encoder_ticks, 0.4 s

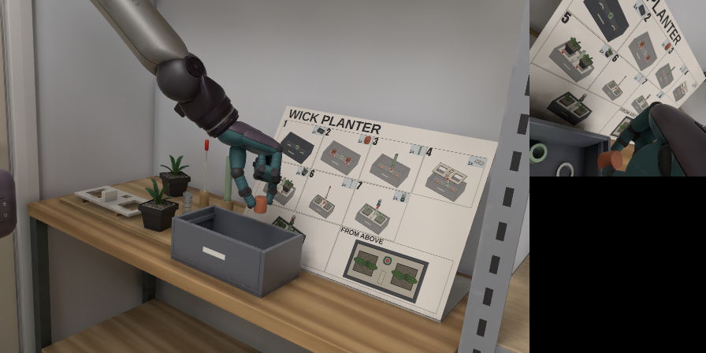R joints -11 43 -45 115 -2 -4 24, 474 -275 141, -11 -25 -96, 75 -66 9, 8, tips 15 30 124, 15 61 125, 7 45 63, -10 43 56, -22 41 51. Torso joints 773. Base. Camera -313 -588 410, 90 35 -26, 38 -92 7
1918,2533,1537,3358,2021,2004,2321,8,15,30,124,15,61,125,7,45,63,-10,43,56,-22,41,51,773,0,0,2048

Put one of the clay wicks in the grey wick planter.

1948,2572,1555,3358,2029,1967,2329,0,16,44,120,17,48,121,7,45,63,-10,43,56,-21,41,51,773,0,0,2048
